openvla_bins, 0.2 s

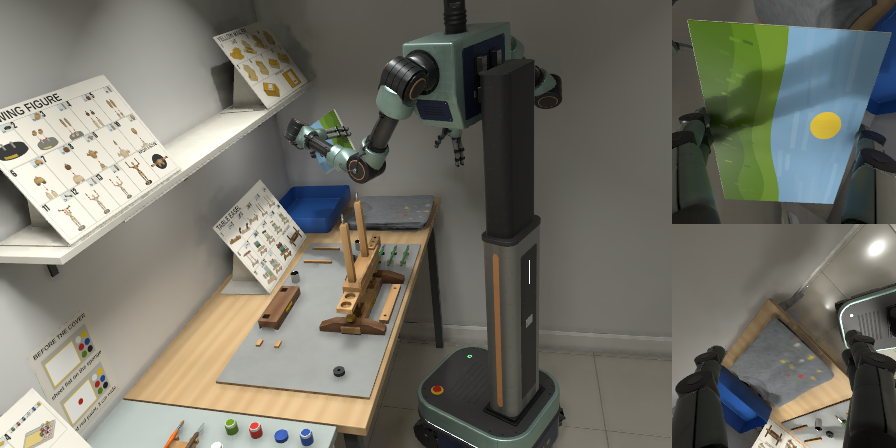R 452 -284 2222, -2 78 63, 48 56 -68, 126, tips 0 -76 145, 12 74 147, -12 74 147. L -20 -304 2097, 50 6 86, -76 50 41, 126, tips 0 82 141, 12 -82 142, -12 -82 141. Base. Camera 992, -15 -89 -42

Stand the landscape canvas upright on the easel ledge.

128 128 128 128 128 128 254 128 128 128 128 128 128 128 128 128 134 95 122 144 136 105 255 128 128 128 128 128 128 128 128 128 128 128 128
